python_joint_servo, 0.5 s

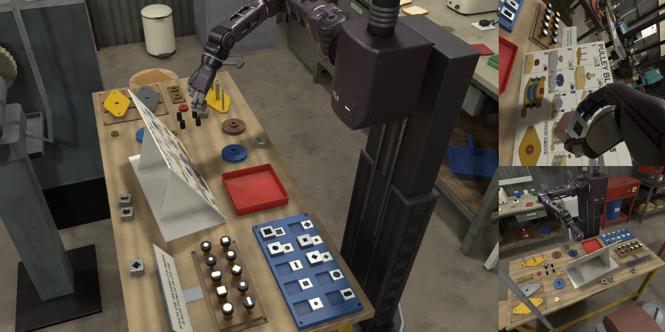R joints 70 93 -86 120 85 -35 -32, 413 -328 1075, 25 -19 -95, 60 80 0, 30, tips 12 15 104, 20 58 106, 5 57 105, -9 36 47, -18 36 43. Torso joints 808. Base. Camera 666 850 1843, -25 -72 -65, -94 33 1
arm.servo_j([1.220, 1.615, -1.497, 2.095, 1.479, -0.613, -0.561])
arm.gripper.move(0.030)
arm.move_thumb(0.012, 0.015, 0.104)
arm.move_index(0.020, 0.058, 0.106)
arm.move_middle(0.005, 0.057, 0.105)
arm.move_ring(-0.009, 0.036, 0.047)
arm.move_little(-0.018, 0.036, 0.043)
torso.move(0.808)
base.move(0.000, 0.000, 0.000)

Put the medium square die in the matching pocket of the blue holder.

arm.servo_j([1.108, 1.414, -1.522, 2.307, 0.960, -0.632, -0.048])
arm.gripper.move(0.016)
arm.move_thumb(0.014, 0.040, 0.098)
arm.move_index(0.019, 0.045, 0.102)
arm.move_middle(0.005, 0.046, 0.101)
